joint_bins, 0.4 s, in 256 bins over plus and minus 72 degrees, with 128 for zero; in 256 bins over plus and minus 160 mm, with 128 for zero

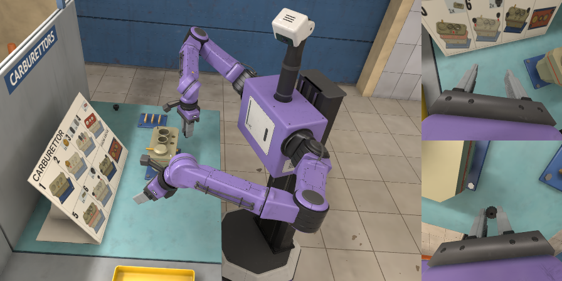R joints 128 52 66 130 83 97 31, 363 -149 57, 0 0 -100, 20 -98 0, 24. L joints 110 56 78 98 89 63 -24, 606 171 114, 44 -47 -77, -73 -68 0, 60. Torso joints 653. Base. Camera 737 890 929, -33 -70 -64, -93 36 8

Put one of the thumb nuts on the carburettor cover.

131 104 140 107 140 135 102 44 128 128 128 128 128 128 128 163 128 128 128 128
